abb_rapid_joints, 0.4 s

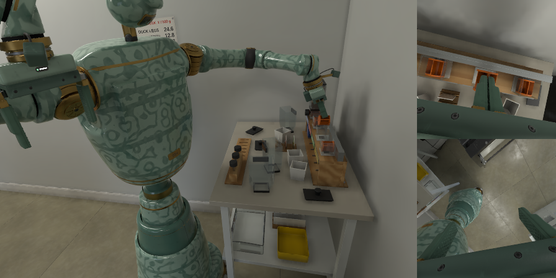R joints -35 99 85 132 -119 156 172, 250 -341 456, 0 0 -100, 0 -100 0, 110. L joints 66 72 -64 95 92 -87 72, 513 484 219, 35 14 -93, 40 -92 2, 1. Torso joints 386. Base. Camera 730 -490 610, -58 68 -45, 79 61 -10
T_ROB_R: MoveAbsJ [-35.3,98.7,84.5,132.0,-119.4,156.1,172.3], vmax, fine, tool0;
T_ROB_R: g_MoveTo 110.0;
T_ROB_L: MoveAbsJ [66.0,72.5,-63.8,95.2,91.6,-86.9,72.4], vmax, fine, tool0;
T_ROB_L: g_MoveTo 0.7;
Set_torso [386.3];
Set_base [0.0,0.0,0.0];

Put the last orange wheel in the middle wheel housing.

T_ROB_L: MoveAbsJ [65.5,72.3,-63.9,95.0,91.0,-86.2,72.1], vmax, fine, tool0;
T_ROB_L: g_MoveTo 0.5;
Set_base [-0.1,-0.1,0.0];
